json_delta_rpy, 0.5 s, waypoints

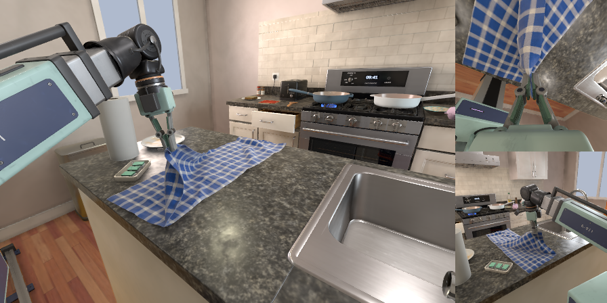R 496 154 1059, 9 -17 -98, 73 -66 18, 3. Base. Camera 283 -311 1232, 61 70 -37, 75 -66 -3

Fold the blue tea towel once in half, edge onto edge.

{"arm": {"position": {"x": -71.6, "y": 72.5, "z": -28.7}, "rotation": {"roll": -3.0, "pitch": -6.7, "yaw": -21.8}, "grip": 0.04}}
